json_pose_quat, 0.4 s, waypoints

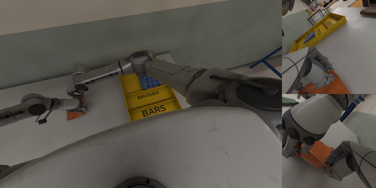R 513 303 845, 0 2 -100, -3 100 2, 0, tips 18 45 133, 25 60 135, 7 59 134, -11 46 60. L 400 300 844, 0 3 -100, -2 100 3, 1, tips 17 -42 133, 25 -60 134, 7 -59 135, -12 -46 60. Base. Camera 114 -16 1461, 41 -14 -90, -31 -95 0
{"right": {"position": [0.513, 0.303, 0.845], "rotation": [0.001, -0.015, 1.000, 0.012], "gripper": 0.000, "thumb": [0.018, 0.045, 0.133], "index": [0.025, 0.060, 0.135], "middle": [0.007, 0.059, 0.134], "ring": [-0.011, 0.046, 0.060]}, "left": {"position": [0.400, 0.300, 0.844], "rotation": [0.001, -0.012, 1.000, 0.013], "gripper": 0.001, "thumb": [0.017, -0.042, 0.133], "index": [0.025, -0.060, 0.134], "middle": [0.007, -0.059, 0.135], "ring": [-0.012, -0.046, 0.060]}, "base": [0.000, 0.000, 0.000]}

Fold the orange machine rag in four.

{"right": {"position": [0.513, 0.309, 0.870], "rotation": [0.000, -0.014, 1.000, 0.009], "thumb": [0.018, 0.057, 0.128], "index": [0.024, 0.053, 0.133], "middle": [0.006, 0.053, 0.132], "ring": [-0.011, 0.046, 0.061]}, "left": {"position": [0.400, 0.305, 0.869], "rotation": [-0.002, -0.013, 1.000, 0.008], "gripper": 0.000, "thumb": [0.018, -0.055, 0.128], "index": [0.024, -0.054, 0.132], "middle": [0.007, -0.052, 0.132]}}
